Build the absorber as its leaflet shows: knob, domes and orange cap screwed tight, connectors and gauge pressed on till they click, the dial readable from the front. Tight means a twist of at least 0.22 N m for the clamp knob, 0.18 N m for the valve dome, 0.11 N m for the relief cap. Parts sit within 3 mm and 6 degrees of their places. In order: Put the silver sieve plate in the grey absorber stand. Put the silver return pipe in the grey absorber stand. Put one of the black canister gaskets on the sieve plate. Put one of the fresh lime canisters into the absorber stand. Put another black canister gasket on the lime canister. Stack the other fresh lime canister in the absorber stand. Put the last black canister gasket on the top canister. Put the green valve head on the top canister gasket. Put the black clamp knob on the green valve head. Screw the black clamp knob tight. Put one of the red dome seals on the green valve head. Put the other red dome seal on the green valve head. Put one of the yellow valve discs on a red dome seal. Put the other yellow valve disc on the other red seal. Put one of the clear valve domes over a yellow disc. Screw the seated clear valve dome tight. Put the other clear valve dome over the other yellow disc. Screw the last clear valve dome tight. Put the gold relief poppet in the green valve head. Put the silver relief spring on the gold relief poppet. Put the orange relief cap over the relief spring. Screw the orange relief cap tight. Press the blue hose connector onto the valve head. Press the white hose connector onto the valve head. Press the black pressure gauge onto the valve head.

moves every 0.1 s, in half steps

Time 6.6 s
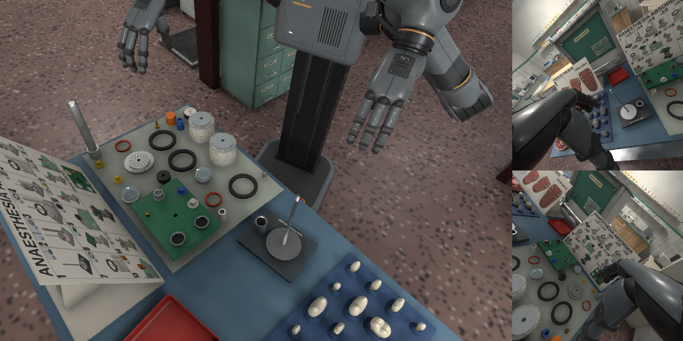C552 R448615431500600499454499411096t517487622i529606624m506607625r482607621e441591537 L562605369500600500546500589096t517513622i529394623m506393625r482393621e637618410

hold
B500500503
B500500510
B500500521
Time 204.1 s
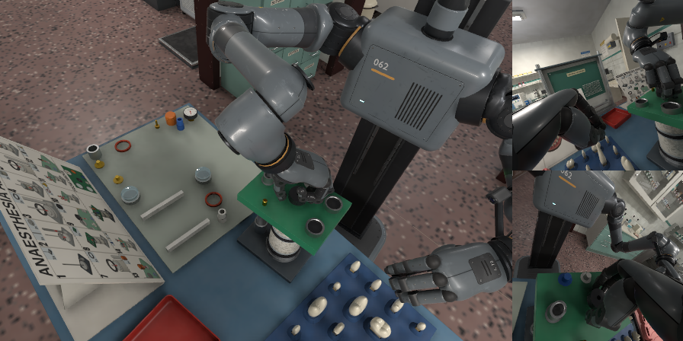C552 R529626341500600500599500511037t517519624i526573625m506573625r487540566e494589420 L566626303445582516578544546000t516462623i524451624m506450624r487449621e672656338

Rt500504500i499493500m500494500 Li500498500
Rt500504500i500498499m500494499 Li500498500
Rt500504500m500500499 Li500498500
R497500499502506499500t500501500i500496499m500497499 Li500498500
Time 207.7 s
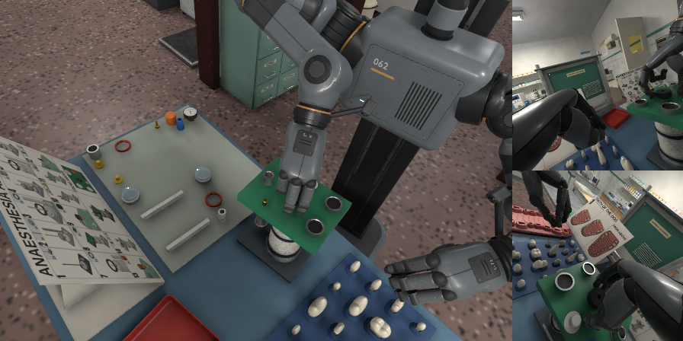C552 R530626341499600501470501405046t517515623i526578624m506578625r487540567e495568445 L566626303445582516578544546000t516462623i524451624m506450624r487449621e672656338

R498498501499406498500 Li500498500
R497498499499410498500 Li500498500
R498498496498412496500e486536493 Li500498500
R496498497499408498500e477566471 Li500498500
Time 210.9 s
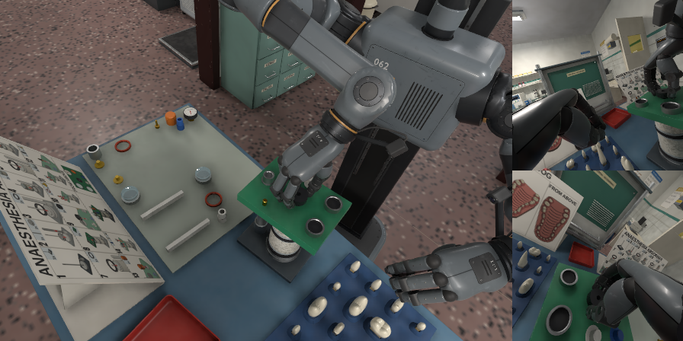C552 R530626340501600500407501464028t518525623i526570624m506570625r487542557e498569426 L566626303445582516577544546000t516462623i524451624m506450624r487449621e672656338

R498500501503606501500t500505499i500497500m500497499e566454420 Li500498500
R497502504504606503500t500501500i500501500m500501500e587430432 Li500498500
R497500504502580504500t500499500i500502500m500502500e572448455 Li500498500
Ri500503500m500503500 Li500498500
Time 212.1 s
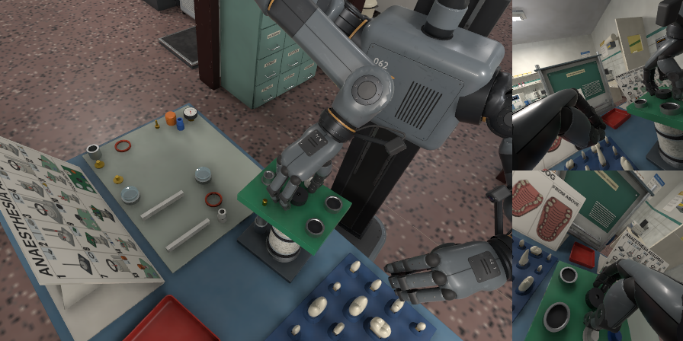C552 R530626341500600500418500443048t517514624i526578625m506579625r487540566e503560428 L566625303445582516578544546000t516462623i524451624m506450624r487449621e672656338

R503500501499394498500 Li500498500
R503500501499394498500r500500501 Li500498500
R499498503497398499500e475530569 Li500498500
R496498502497404499500 Li500498500
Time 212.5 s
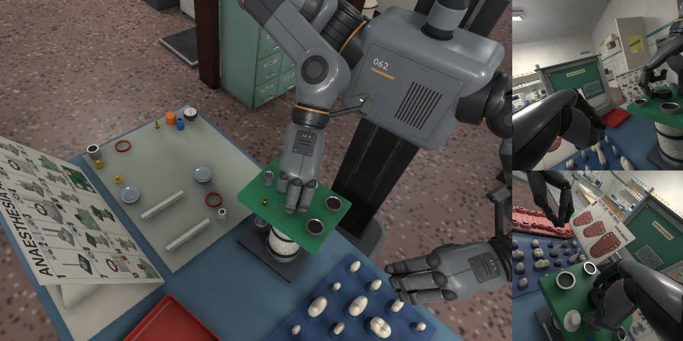C552 R530626341499600501481501402047t517515624i526578625m506579625r487540567e495566445 L566625303445582516578544546000t516462623i524451624m506450624r487449621e672656338

R498498501499408498500 Li500498500
R499498498499412498500 Li500498500
R498498496497416499500e483540492 Li500498500
R496498497499410498500e476568472 Li500498500
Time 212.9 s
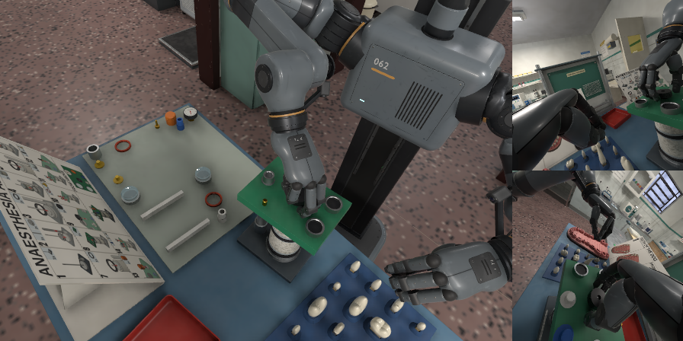C552 R530626341498600500546501411047t517515624i526578625m506579625r487540567e493572448 L566626303445582516577544546000t516462623i524451624m506450624r487449621e672656338

R496500500501404497500 Li500498500
R497500499501402497500 Li500498500
R501498497499398498500t500501500m500499500 Li500498500
R504498498501396497500t500505500i500495500m500495500 Li500498500
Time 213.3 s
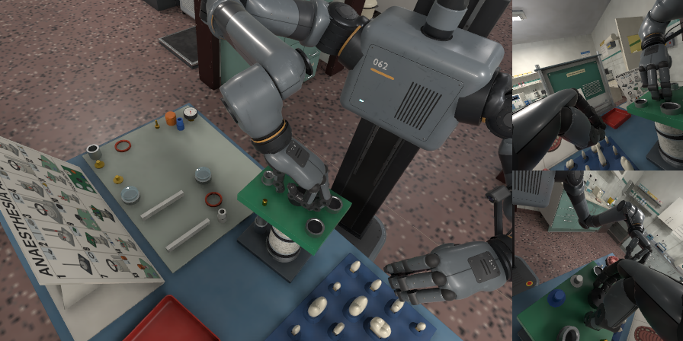C552 R529626341500600499594500467047t517515624i526578625m506578625r487540567e490584435 L566626303445582516578544546000t516462623i524451624m506450624r487449621e672656338

R502498499502396499500e525526402 Li500498500
R499500498502422499500t500505500i500495500m500495500 Li500498500
R500498500502464499500t500504500i500495500m500495500 Li500498500
Rt500504500i500495500m500495500 Li500498500
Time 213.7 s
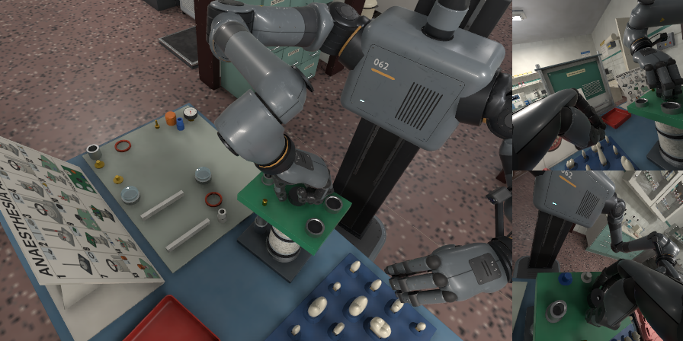C552 R530626341501600500599499512035t517521624i526572625m506572625r487540567e494589421 L566626303445582516577544546000t516462623i524451624m506450624r487449621e672656338

R501498502t500504500i500495500m500495500 Li500498500
Rt500505500i500495500m500500499 Li500498500
Rt500505500i500501500 Li500498500
R498500501501528502500t500503499i500498499m500497499 Li500498500
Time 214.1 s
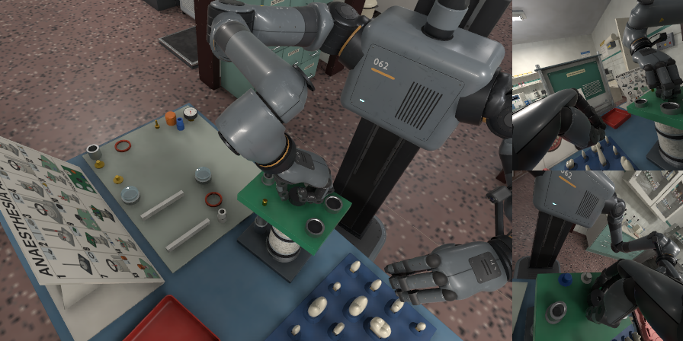C552 R530626341500600500600500509031t517524624i526570625m506572624r487540567e494588420 L566626303445582516577544546000t516462623i524451624m506450624r487449621e672656338

R498500501501570502500t500507498i500495499m500493499r500500498e478484566 Li500498500
R499500503500596500500t501508498i499494499r500500497 Li500498500
R500500504498604501500t501509498i499493499m500493498e483468594 Li500498500
R499500503498604501500t501510498m500492498r500500497 Li500498500
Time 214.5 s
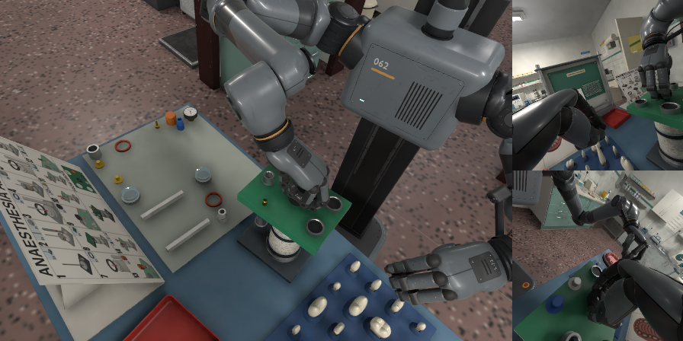C552 R530626341499600501582501442029t516525623i526569625m506571625r487540564e490584436 L566626303445582516577544546000t516462623i524451624m506450624r487449621e672656338

R499500503499602498500t502511497i499493498r500500497e504454573 Li500498500
R499500503499598498500 Li500498500
R499500503498592501500r500500497e513456538 Li500498500
R501500502500588500500 Li500498500
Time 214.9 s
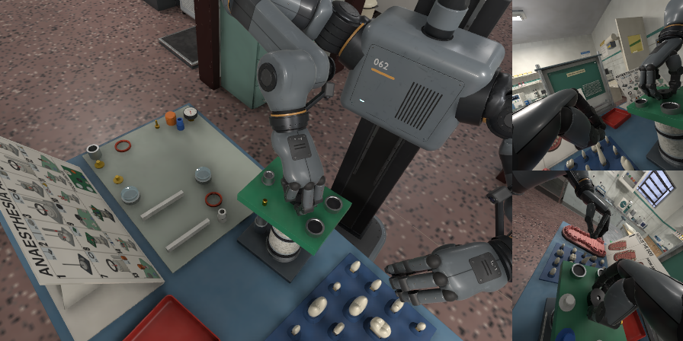C552 R530626341500600500531500405028t517526623i526570625m506571625r487540561e492574448 L566626303445582516577544546000t516462623i524451624m506450624r487449621e672656338

R501500502500590500500t501510498r500500497 Li500498500
R501500502501594502500 Li500498500
R499500503501600502500 Li500498500
R499500503501604502500m500491497r500501499e523470432 Li500498500
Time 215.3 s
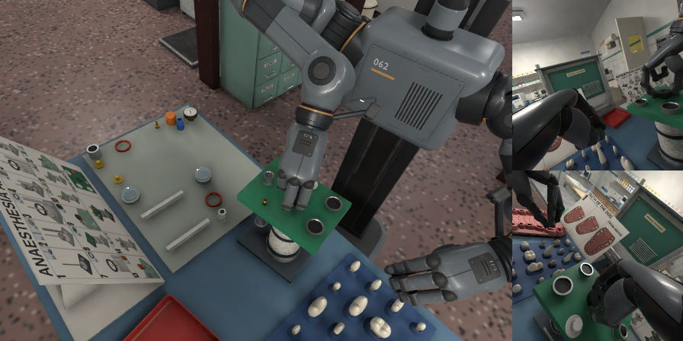C552 R530626341501600501462501408028t517525623i526570624m506571625r487540558e494570443 L566626303445582516578544546000t516462623i524451624m506450624r487449621e672656338

R498500501501606502500 Li500498500
R498500501501606502500 Li500498500
R499500503501606502500m500493498r500501499e553464411 Li500498500
R499500503502606504500t501509498i500494499m500494498 Li500498500
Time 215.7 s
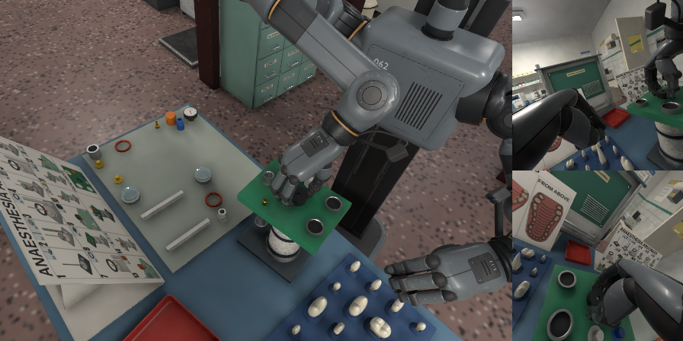C552 R530626340501600499404501472028t517525623i526569624m506569624r487541557e502563425 L566626303445582516578544546000t516462623i524451624m506450624r487449621e672656338

R499500503504606503500t500504500i500498500m500498500e564470421 Li500498500
R497500504503598501500t499500500i500501500m500501500r500499501e578454436 Li500498500
R497500504501562502500t500499500i500502500m500502500r500499501e561460465 Li500498500
Rt500499500i500502500m500503500 Li500498500
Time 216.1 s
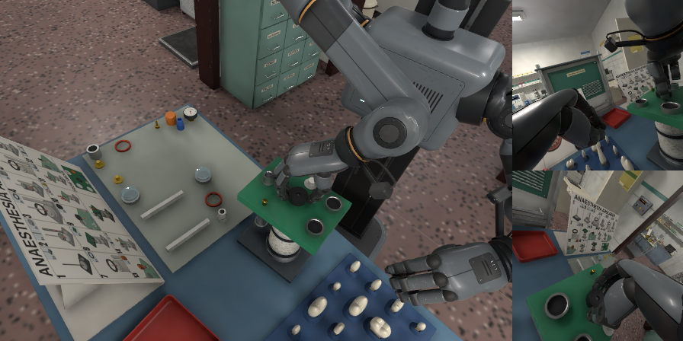C552 R530626340500600500404500529032t516522624i526571625m506571624r487541558e516555412 L567626303445582516577544546000t516462623i524451624m506450624r487449621e672656338

R498500501500502500500t501499500i500502500m500503500 Li500498500
R498502501500496500500t501495500i500505500m500505500r500500501e491510500 Li500498500
R500502500500462500500t501492500i501507500m500506500r500499504 Li500498500
R502500499499422498500t500492499r500499506 Li500498500
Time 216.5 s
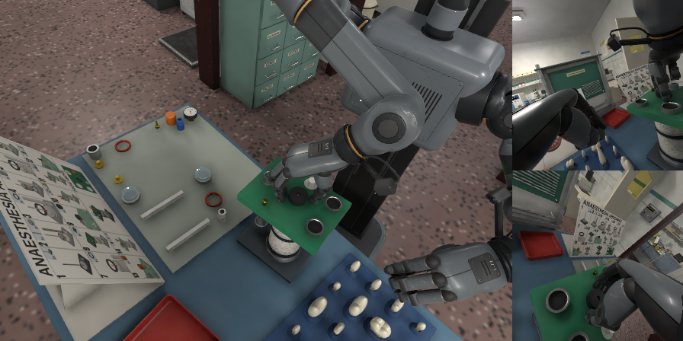C552 R530626340500600500400500509044t517517624i526577625m506577625r487540560e514556414 L566626303445582516578544546000t516462623i524451624m506450624r487449621e672656338

R502498504499402498500t500496500m500503500r500499506 Li500498500
R501498506499396498500r500500505e448510582 Li500498500
R501498502497396499500t500501500 Li500498500
R501500502497396499500 Li500498500
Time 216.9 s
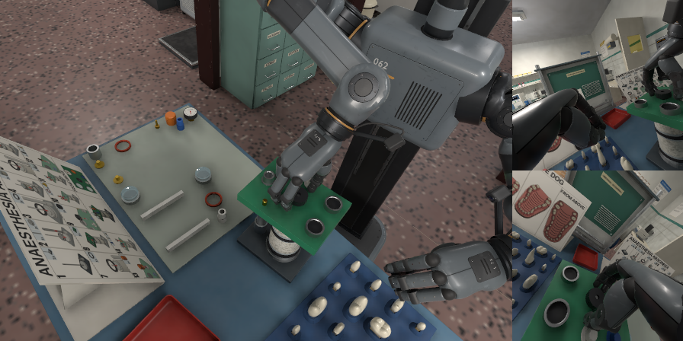C552 R530626341500600500422500437048t517514624i526579625m506578625r487540566e503559430 L566625303445582516578544546000t516462623i524451624m506450624r487449621e672656338

R501500502499394498500e458532589 Li500498500
R501500502499396498500 Li500498500
R499498503497400499500r500500501 Li500498500
R499498503497406499500 Li500498500
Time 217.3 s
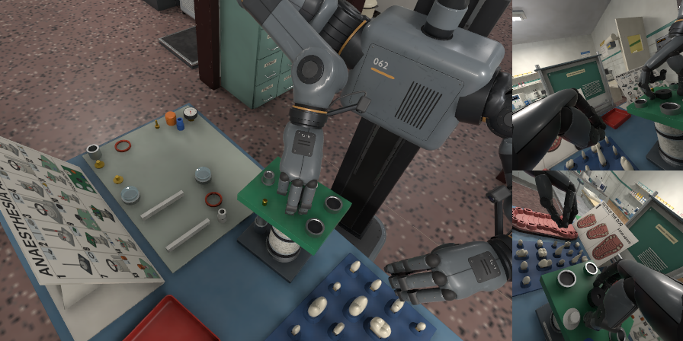C552 R530626341500600501486501401047t517515623i526579625m506578625r487540567e495566446 L566625303445582516578544546000t516462623i524451624m506450624r487449621e672656338

R497498499499410498500e491514524 Li500498500
R498498496499414498500e490522502 Li500498500
R498498496497416499500e478554486 Li500498500
R497500499499410498500e474572468 Li500498500
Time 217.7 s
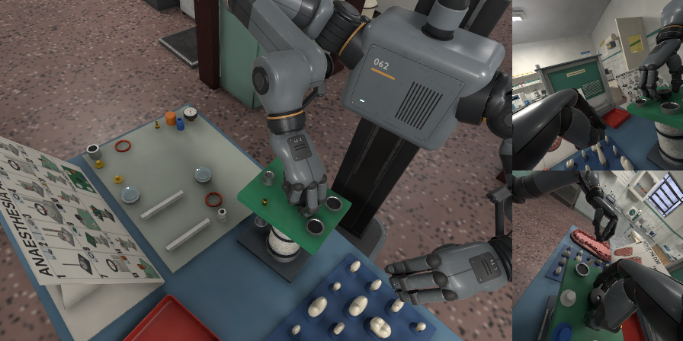C552 R530626341499600500550501413047t517515623i526579625m506578625r487540567e492573448 L566626303445582516577544546000t516462623i524451624m506450624r487449621e672656338

R496500500501406497500 Li500498500
R497498499501400497500 Li500498500
R501498497499396498500t500503500i500497500m500497500 Li500498500
R504500498500394500500t500505500i500495500m500495500e516534406 Li500498500
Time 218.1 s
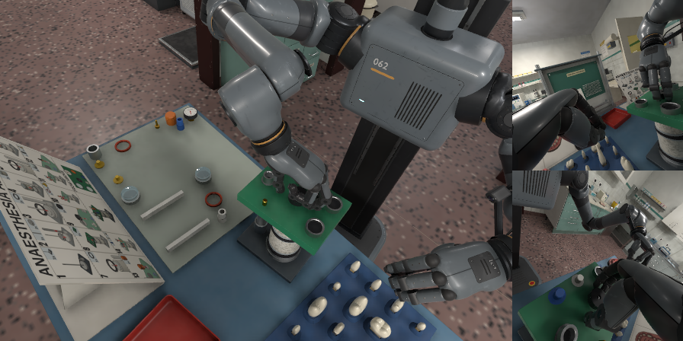C552 R529626341500600499596500471045t517516623i526577625m506577625r487540567e490585434 L566626303445582516578544546000t516462623i524451624m506450624r487449621e672656338

R502500499502404499500m500495500 Li500498500
R500498500502440499500t500504500i500495500m500495500 Li500498500
R500500500502478499500t499503500i500495500m500495500 Li500498500
Rt499503500i500495500m500495500 Li500498500
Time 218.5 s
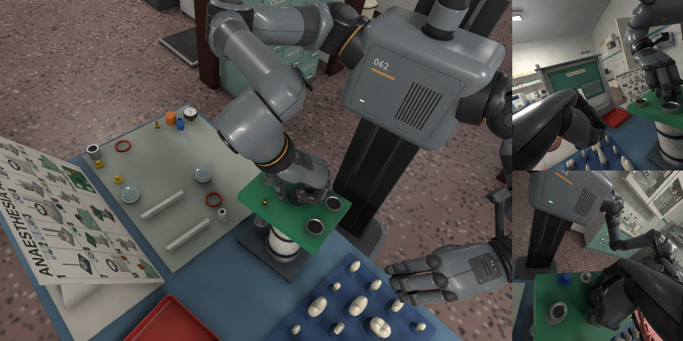C552 R530626341501600500600499508034t517521623i526571625m506571625r487540567e494588422 L566626303445582516578544546000t516462623i524451624m506450624r487449621e672656338

Rt500503500i500495500m500498500 Li500498500
Rt500504500i500499500m500501500 Li500498500
Rt500504500i500501500 Li500498500
R498500501501522502500t500501500i500498500m500497499 Li500498500
R501500502501564502500t500505499i500494499m500494498r500501498e482480560 Li500498500
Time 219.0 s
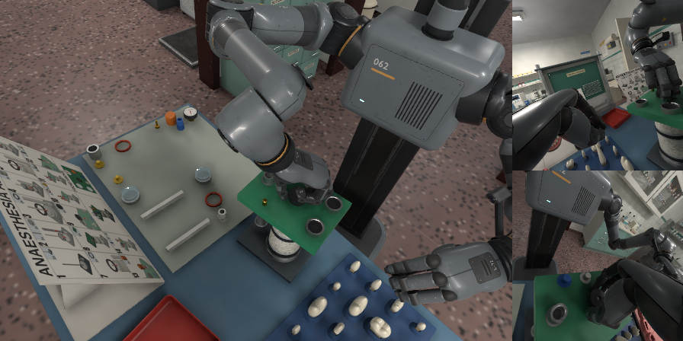C552 R530626341500600500600500502031t517524624i526571625m506572625r487540567e493588423 L566626303445582516578544546000t516462623i524451624m506450624r487449621e672656338

R501500502500592500500t501509498i499491498m500491498r500500497 Li500498500
R499498503498600501500t501511497m500492498 Li500498500
R498498501498602501500t502512498i499492499m500491498r500500497e495458584 Li500498500
R498498501499600498500r500500497 Li500498500
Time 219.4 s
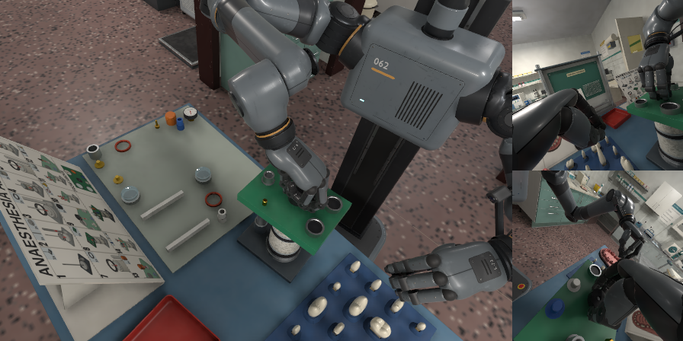C552 R530626341499600501576501435028t516525623i525569625m506570625r487540564e490581440 L566626303445582516577544546000t516462623i524451624m506450624r487449621e672656338

R499498503497596499500i499492498r500500497 Li500498500
R499500503498592501500r500500497 Li500498500
R498498501500582500500r500500497 Li500498500
R498498501497550499500 Li500498500
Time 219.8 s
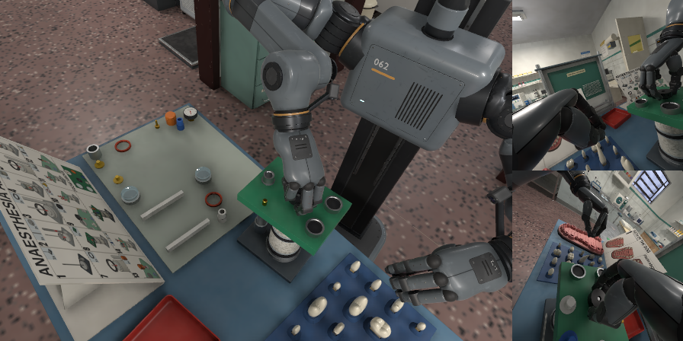C552 R530626341500600501519501402028t515525623i525568625m506570625r487540560e492574448 L566626303445582516577544546000t516462623i524451624m506450624r487449621e672656338

Rt504511497m500491497r500501497 Li500498500
Li500498500
Li500498500
R497498504500508500500t505514497i499491498m500490497r500501499 Li500498500
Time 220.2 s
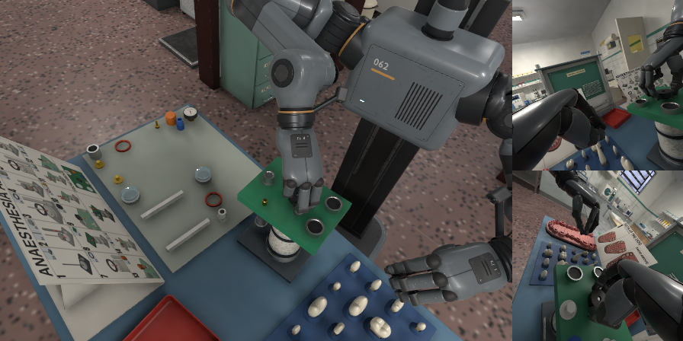C552 R531626341500600499512499401028t515525623i525568625m506570625r487541557e492574449 L566626303445582516578544546000t516462623i524451624m506450624r487449621e672656338

R497498504503536501500t506518495i499489497m500488496r500502499e506486493 Li500498500
R496498502503562501500t506519495 Li500498500
R497498504501574502500 Li500498500
R497498504498570501500 Li500498500
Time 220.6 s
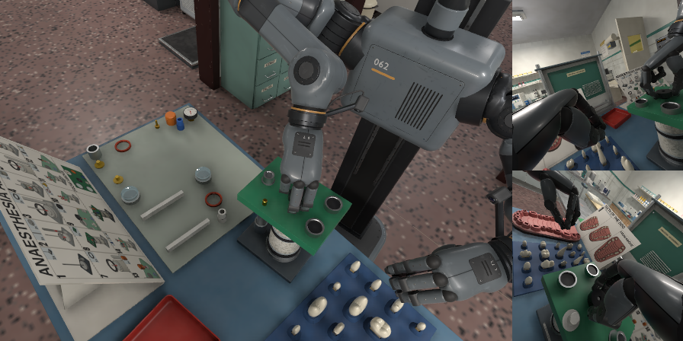C552 R531626341500600500475500403027t515526623i525568625m506570625r486543556e493571445 L566626303445582516577544546000t516462623i524451624m506450624r487449621e672656338

R497498504498542501500 Li500498500
Li500498500
Li500498500
Li500498500
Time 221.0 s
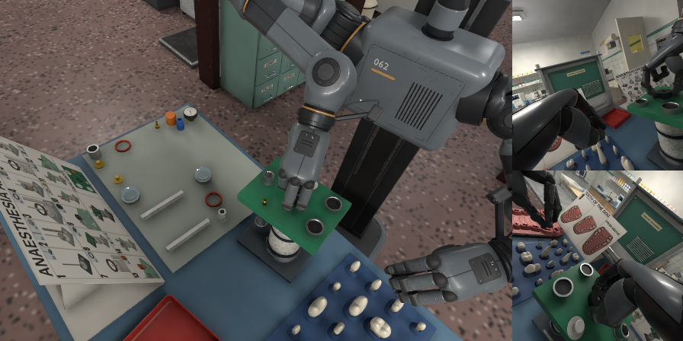C552 R531626340500600499459499409027t515526623i525568625m506570625r486543556e494570443 L566626303445582516578544546000t516462623i524451624m506450624r487449621e672656338

R495498504503508501500t507521494i499487497m500486495 Li500498500
R495498504503520501500t507523493i499486496m500485494e506488488 Li500498500
R495498504500530500500 Li500498500
R495498504500522500500t508523493 Li500498500
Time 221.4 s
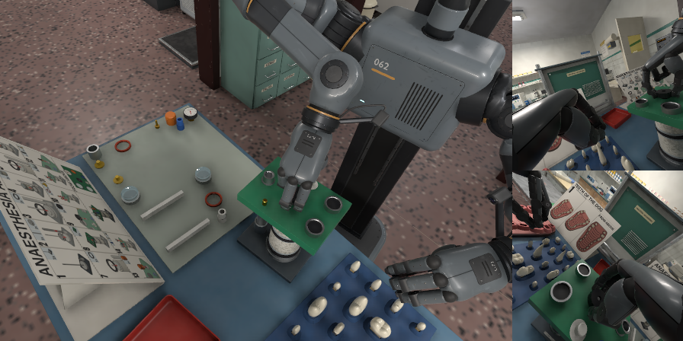C552 R531626340500600499447500415027t515526623i525568625m506570625r486543556e495569440 L566626303445582516577544546000t516462623i524451624m506450624r487449621e672656338

Li500498500
Li500498500
R496498506501504502500 Li500498500
Li500498500
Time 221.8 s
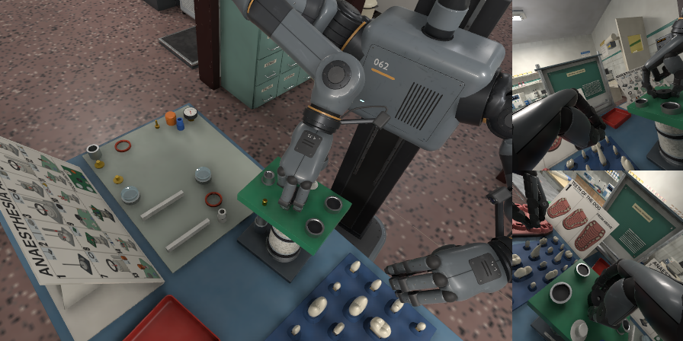C552 R531626340500600500446500416027t515525623i525568625m506570625r486543556e495569440 L566626303445582516577544546000t516462623i524451624m506450624r487449621e672656338

Li500498500
R496498506500506500500 Li500498500
R496498506500520500500 Li500498500
R496498506501530502500 Li500498500
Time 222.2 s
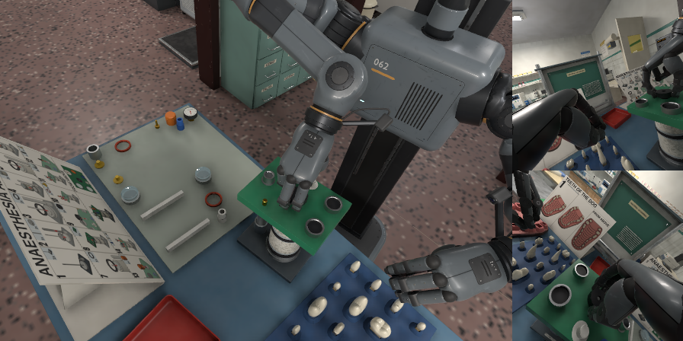C552 R531626340500600499440500420027t515526623i525568625m506570625r486543556e495569438 L566626303445582516577544546000t516462623i524451624m506450624r487449621e672656338

R496498506501522502500 Li500498500
R496498506 Li500498500
R496498506t509524493 Li500498500
Li500498500
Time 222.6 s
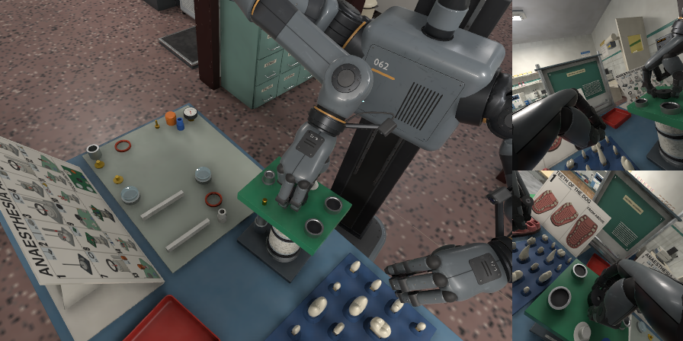C552 R531626340500600499435499424027t515525623i525568625m506570625r486543556e496568436 L566626303445582516577544546000t516462623i524451624m506450624r487449621e672656338

R496498506502508499500 Li500498500
R496498506502522499500 Li500498500
R498498505501530502500 Li500498500
R498498505501522502500 Li500498500
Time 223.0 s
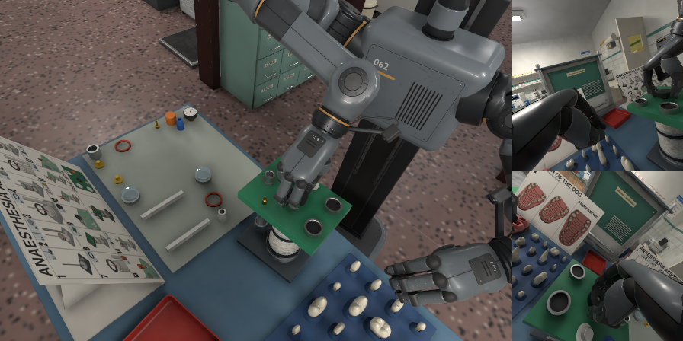C552 R531626340500600500427500431027t516525623i525568625m506570625r486543556e497567434 L566626303445582516578544546000t516462623i524451624m506450624r487449621e672656338

Li500498500
R496498506 Li500498500
Li500498500
R496498506501508502500 Li500498500
R496498506501522502500e510488484 Li500498500
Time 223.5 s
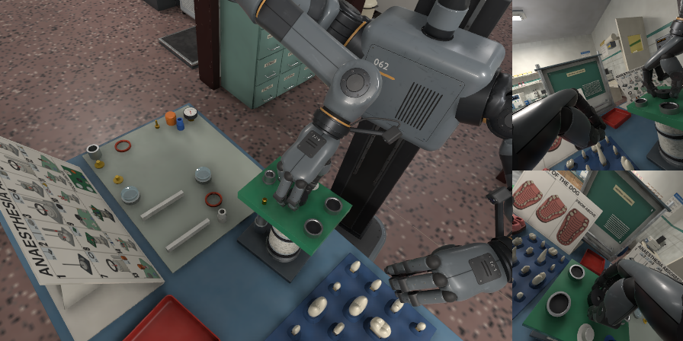C552 R531626340500600500425500433027t516525623i525568625m506570625r486543556e497567433 L566626303445582516578544546000t516462623i524451624m506450624r487449621e672656338

R496498506500532500500 Li500498500
R496498506500524500500 Li500498500
Li500498500
Rt510524492m500486495 Li500498500
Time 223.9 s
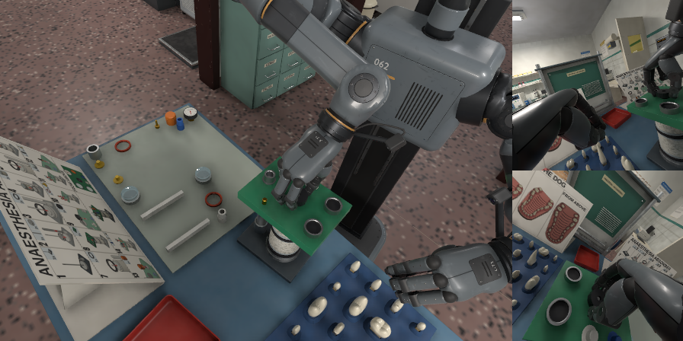C552 R531626340500600499417500444027t515525623i525568625m506570625r486543556e499566430 L566626303445582516577544546000t516462623i524451624m506450624r487449621e672656338

Li500498500
R496498506501508502500 Li500498500
R496498506503522501500 Li500498500
R496498506503532501500 Li500498500
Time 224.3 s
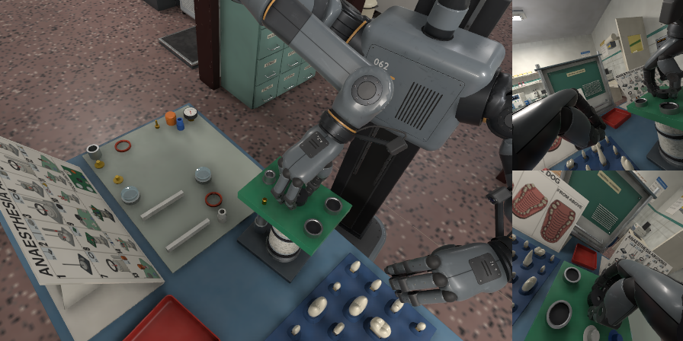C552 R531626340500600500413500451027t515525623i525568625m506570625r486543556e500565428 L566626303445582516577544546000t516462623i524451624m506450624r487449621e672656338

R496498506501524502500 Li500498500
Li500498500
Li500498500
Li500498500
Rt503516496i499491498m500490497 Li500498500
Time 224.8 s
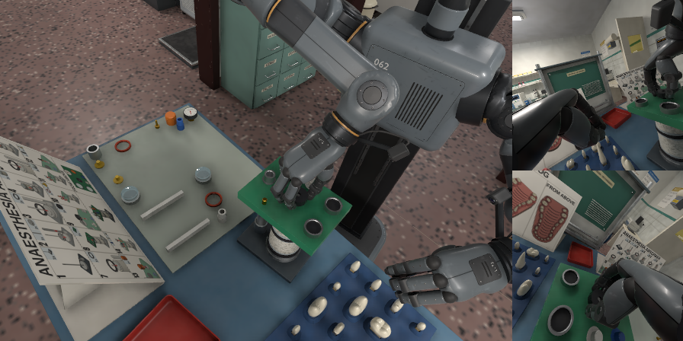C552 R531626340500600499410500457026t521526623i525567625m506570625r486543556e501565426 L566626303445582516577544546000t516462623i524451624m506450624r487449621e672656338

Rt501505499i500497499m500497499 Li500498500
Rt500499500i500501500m500501500 Li500498500
Rt500499500i500501500m500501500 Li500498500
Rt500498500i500502500m500502500 Li500498500
Rt499498500i500501500m500502500 Li500498500
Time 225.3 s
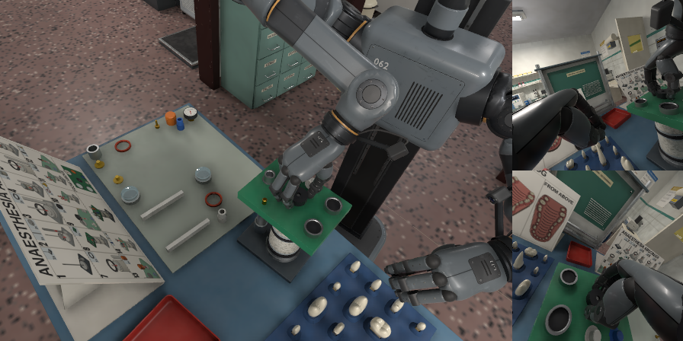C552 R530626341500600500409500458031t521523623i526571625m506571625r486543556e501565426 L566626303445582516578544546000t516462623i524451624m506450624r487449621e672656338

Rt498494500i500505500m500506500r500499502 Li500498500
Rt497490500i501509500m500508500r500498506 Li500498500
Rt497491500i501509500m500506500r500497506 Li500498500
R502500499t498496500i500505500r500498507 Li500498500
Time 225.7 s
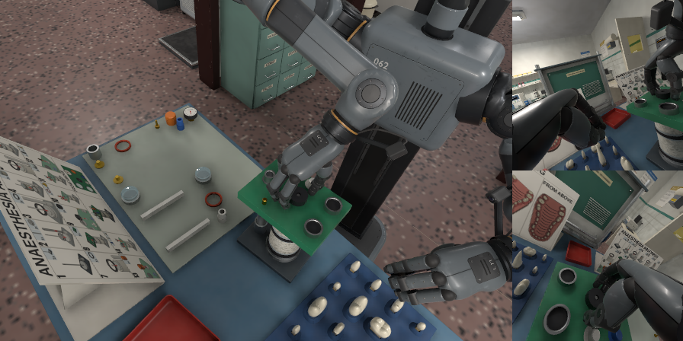C552 R530626341500600500409500458045t519516623i526577625m506578625r487541560e501565426 L566626303445582516578544546000t516462623i524451624m506450624r487449621e672656338

Ri500501500r500499505 Li500498500
Rt499501500r500500504 L502500499i500498500
R500496500 Li500498500
R498486501 L498500501i500498500
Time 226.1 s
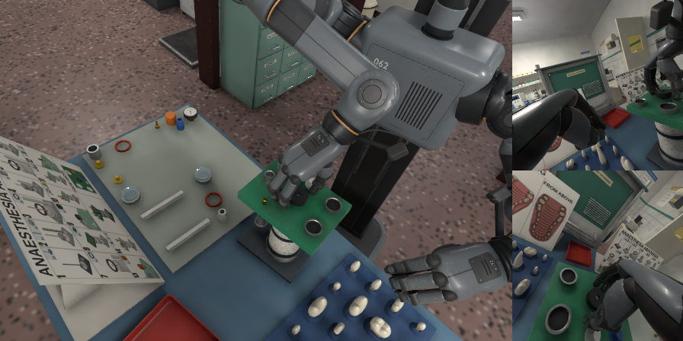C552 R530626341500600500409500458049t517514623i527580625m506579625r487540566e501565426 L566626303445582516578544546000t516462623i524451624m506450624r487449621e672656338

R498476501 Li500498500
R500472500 Li500498500
R501474502 Li500498500
R501484502 Li500498500
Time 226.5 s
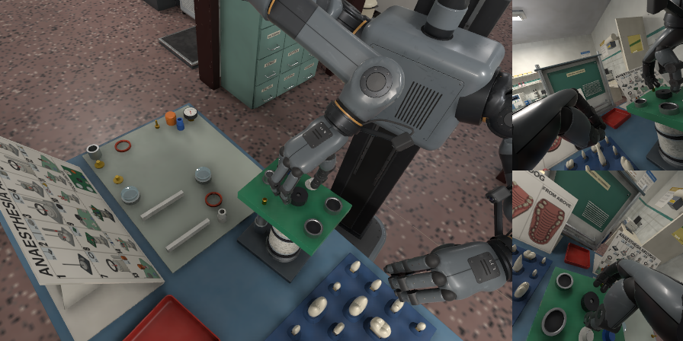C552 R530621341499600500409499458049t517514623i527580625m506579625r487540566e501563427 L566626303445582516578544546000t516462623i524451624m506450624r487449621e672656338

Li500498500
Li500498500
Li500498500
Li500498500
R500500500 Li500498500
Re504494503 Li500498500
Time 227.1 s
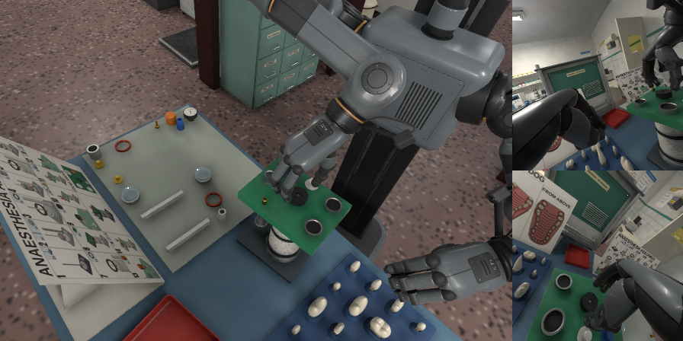C552 R530620341499600500409500458049t517514623i527580625m506579625r487540566e501563427 L566626303445582516578544546000t516462623i524451624m506450624r487449621e672656338

Rt500496501i501504501m500494497 Li500498500
Rt500488501i501513501m500481487 Li500498500
Rt500480500i502518500m500470470 Li500498500
Rt500480499i502521498m500472457 Li500498500
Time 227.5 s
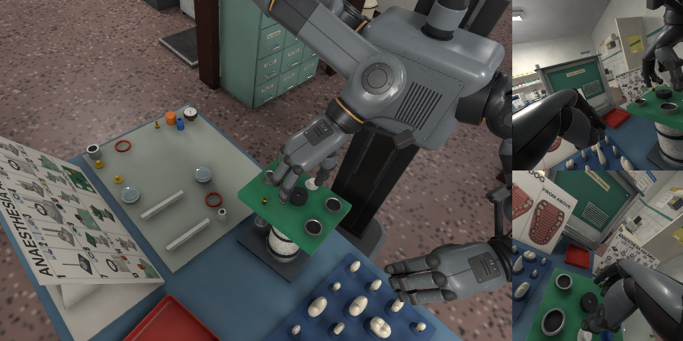C552 R530620341500600500409500458053t517507624i527588626m506566617r487540566e502562427 L566626303445582516578544546000t516462623i524451624m506450624r487449621e672656338

Rt500483498i501513498m500483465 Li500498500
Ri501507498m500494480 Li500498500
Rm500499493 Li500498500
Rm500500497 Li500498500
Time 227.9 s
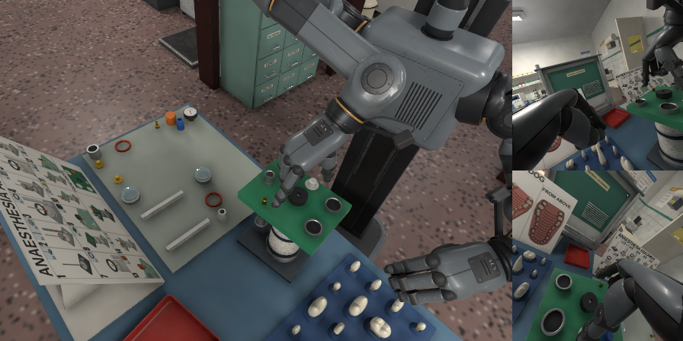C552 R530620341500600500409500458069t517488622i529604624m506544577r487540566e502562427 L566626303445582516578544546000t516462623i524451624m506450624r487449621e672656338

R500498500 Li500498500
R500486500 Li500498500
R496472502t500503501i500499500 Li500498500
R485466511499502498500t500508502i499494500 Li500498500
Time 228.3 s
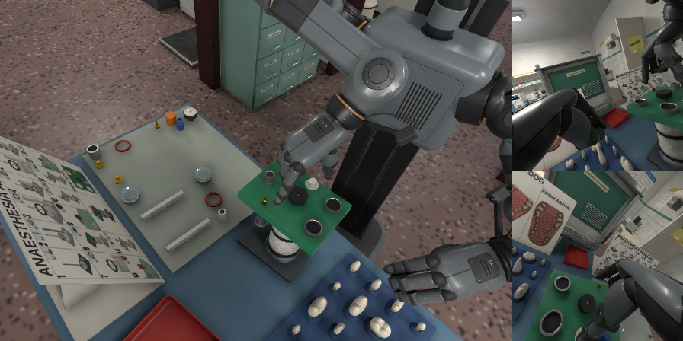C552 R530617341499600500409500458068t517488622i528600625m506544575r487540566e502561428 L566626303445582516578544546000t516462623i524451624m506450624r487449621e672656338

R469470523499506498500t500511502i499491500 Li500498500
R442494541500510500500t500511501i499492499 Li500498500
R421520553501512502500t500510497i499493494 Li500498500
R415532558500514500500t500510493i499491489e475520574 Li500498500
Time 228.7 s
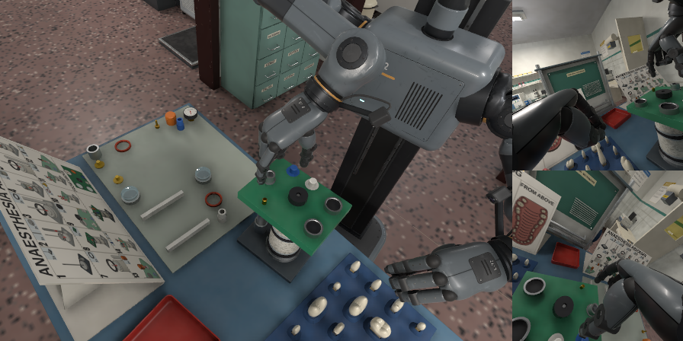C552 R521615347500600500407500463051t517499624i528590625m506544575r487540566e498563439 L566626303445582516577544546000t516462623i524451624m506450624r487449621e672656338

R415534560500514500500t500511487i500494491e482518575 Li500498500
R417534559502514499500t500505493i500496493 Li500498500
R417536559502514499500t500504493i500498495 Li500498500
R416538557501514502500t500501501i500497499 Li500498500
